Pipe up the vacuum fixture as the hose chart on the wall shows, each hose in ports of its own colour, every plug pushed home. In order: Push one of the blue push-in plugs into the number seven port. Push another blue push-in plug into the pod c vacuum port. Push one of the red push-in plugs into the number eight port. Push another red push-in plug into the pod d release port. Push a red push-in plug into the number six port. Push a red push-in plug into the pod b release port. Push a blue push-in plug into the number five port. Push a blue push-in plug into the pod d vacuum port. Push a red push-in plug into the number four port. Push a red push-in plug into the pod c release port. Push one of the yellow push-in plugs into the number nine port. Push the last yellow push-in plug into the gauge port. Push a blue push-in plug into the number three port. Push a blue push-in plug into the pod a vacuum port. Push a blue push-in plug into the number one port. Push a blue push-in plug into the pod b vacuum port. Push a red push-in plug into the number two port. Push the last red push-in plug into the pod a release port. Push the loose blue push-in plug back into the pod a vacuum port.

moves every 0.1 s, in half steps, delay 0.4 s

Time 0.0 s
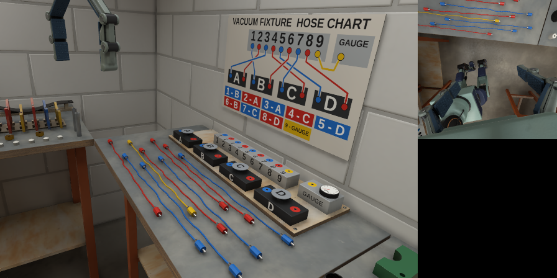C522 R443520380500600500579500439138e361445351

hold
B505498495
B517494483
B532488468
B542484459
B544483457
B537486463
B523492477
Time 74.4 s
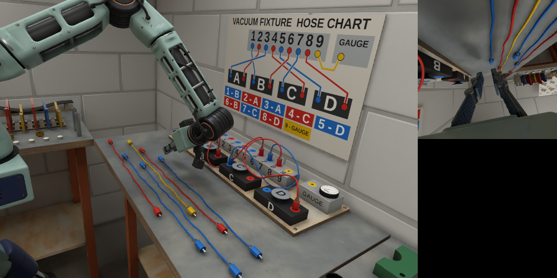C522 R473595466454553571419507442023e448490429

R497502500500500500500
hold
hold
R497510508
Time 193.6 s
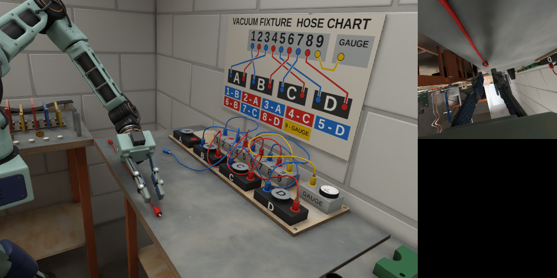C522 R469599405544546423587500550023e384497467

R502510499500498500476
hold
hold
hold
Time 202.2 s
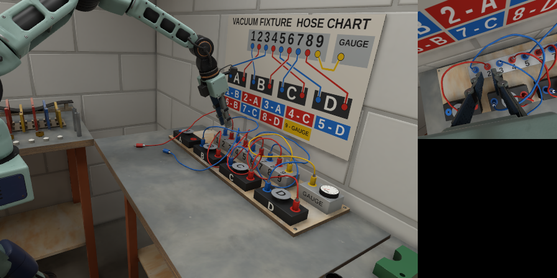C522 R517576498533592521550502414023e420481448

R407508506484512546500
R402524509484512546500
R399534511484512546500
R400540513486512544500
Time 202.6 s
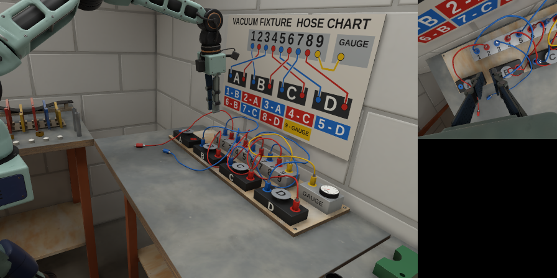C522 R504564496507599510541506409023e423481446

R404542509486512544500e519554518
R409542508486512544500
R410544509486512542500
R414548508487512540500
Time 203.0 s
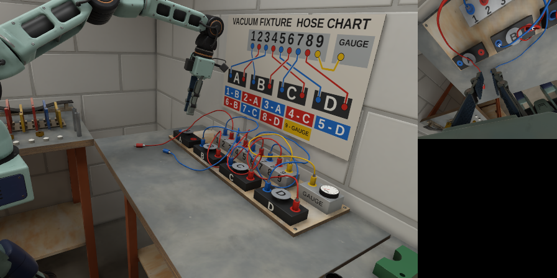C522 R483569498475597499531507405023e428489449

R422552507487512540500
R434560507487510537500
R451562505489508530500
R463558503494508524500
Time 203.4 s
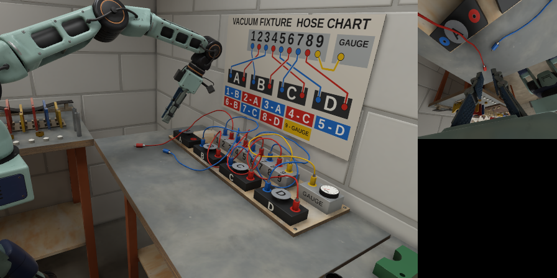C522 R463578500447585493520505402023e432500452

R477542501497506515500
R487526501498502507500
R493510501
R497504500500500500500
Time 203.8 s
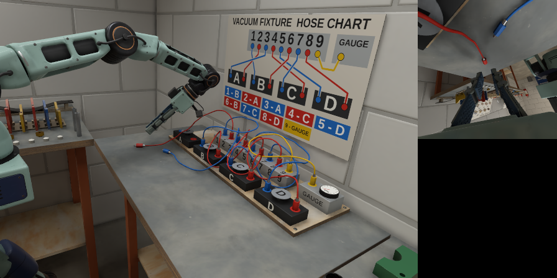C522 R450591502427568491512500401023e436514454

hold
hold
R496506501
R492514499
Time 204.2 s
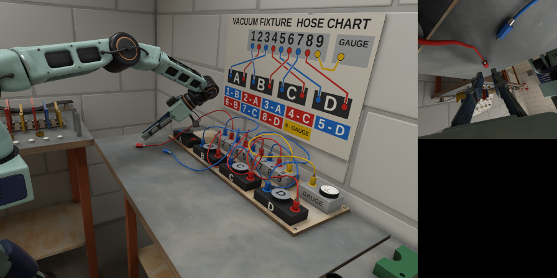C522 R447596502424564491511499401023e438520455

R487524498
R486530499
R489528499
R492522499
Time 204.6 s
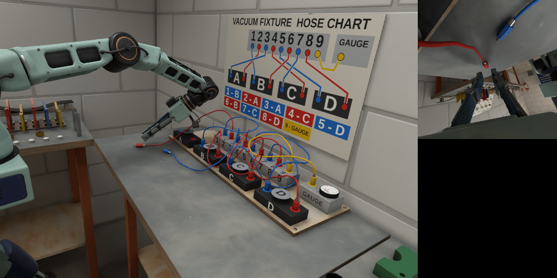C522 R447597502424564491511499401023e438520455

R494516500
R497510500500500500476
hold
R500502500
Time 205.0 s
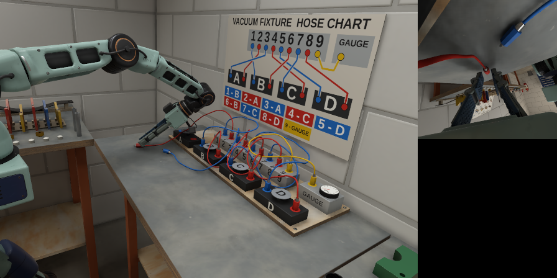C522 R444602501424564491511499401023e436521456

hold
hold
hold
R500500500
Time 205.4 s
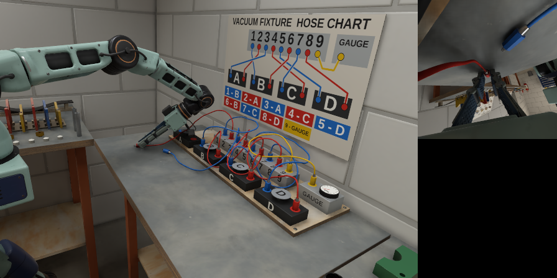C522 R444604501424564491511499401015e436522456

R503492500502500499500
R507480502502498496500
R513462502504496489500
R518446503507496481500e467430508
R524434503509494468500e447402506
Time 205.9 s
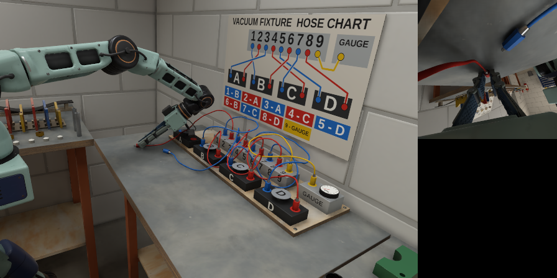C522 R444604501424564491511499401014e436522456

R528426505513490460500
R532422504515488453500
R537424503516488452500
R538430501516488452500
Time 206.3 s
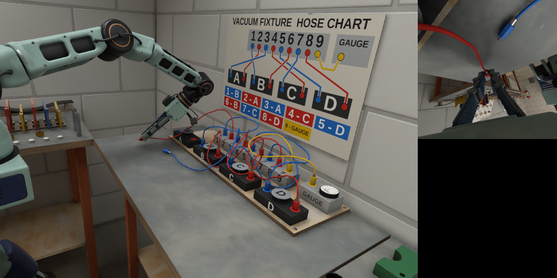C522 R447595502431572493513502401014e433513457

R541440501515488453500
R547454502515490453500
R552468502515490453500
R554482501515490453500
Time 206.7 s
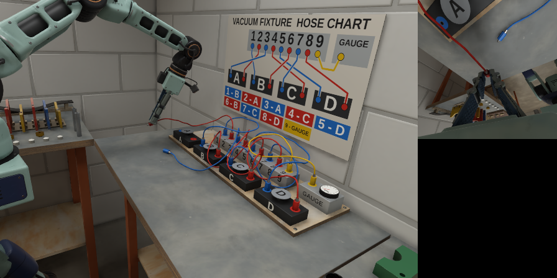C522 R454578502461592498523508403014e418488454

R555494502515490453500e445466482
R555508502516490452500
R554520501516490452500
R551532501516490452500
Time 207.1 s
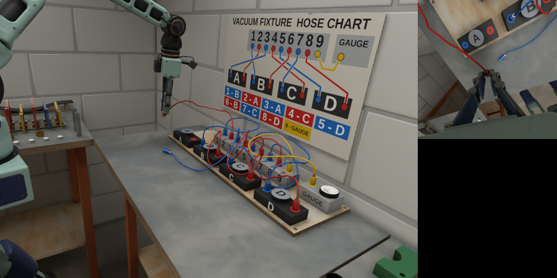C522 R465570503495600508534509407014e404472447

R547542499515490453500
R541548499513492460500
R536552498511492467500
R524548497507496478500
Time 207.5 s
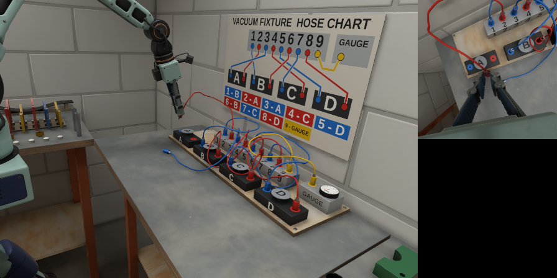C522 R477572503529593521545506411014e394466444

R514540498505498488500
R507530499
R503520500
hold
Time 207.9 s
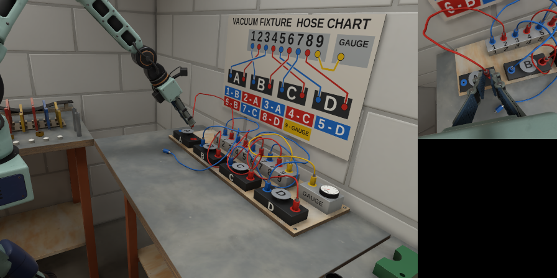C522 R485582503552579532552500414014e395466444

hold
hold
R500502500
hold
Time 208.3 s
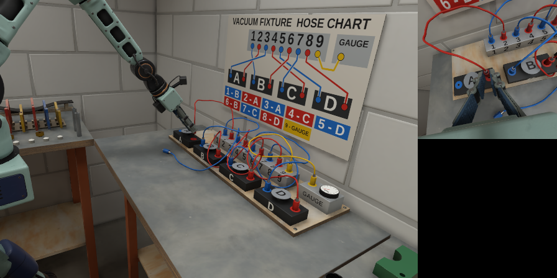C522 R487588503554577533552500415014e400468445

hold
hold
hold
hold
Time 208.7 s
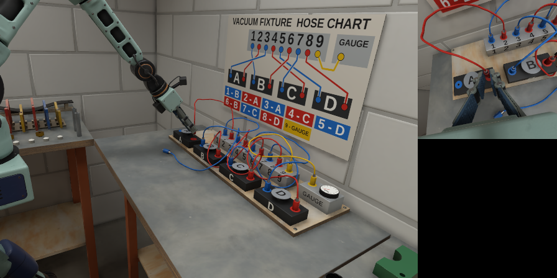C522 R486588503554577533552500415014e401469445

R499508498
R499516498499500498500
R499520498
R498520501
R497522500500500503500
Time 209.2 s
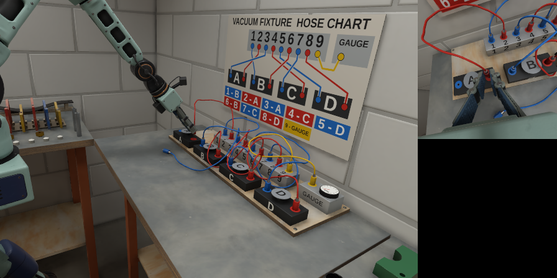C522 R486588503554577533552500415014e401469445

R497524500498500504500
R496530501497498505500
R494536500495498507500
R494532500
